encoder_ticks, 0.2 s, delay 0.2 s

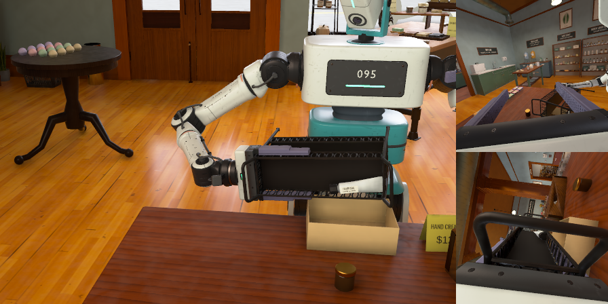R joints -4 57 -13 109 -26 57 -10, 388 -149 153, 19 97 12, 3 12 -99, 100. L joints 24 35 33 133 -72 84 -10, 375 196 377, 48 -88 -7, -88 -48 1, 128. Torso joints 343. Camera 1506 -182 635, -92 -13 -36, -13 99 0
1999,2700,1904,3286,1757,2699,1936,100,2318,2446,2423,3561,1226,3003,1935,128,343

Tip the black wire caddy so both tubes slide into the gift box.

2021,2732,1853,3278,1810,2688,2088,90,2318,2445,2424,3562,1226,3003,1934,128,344
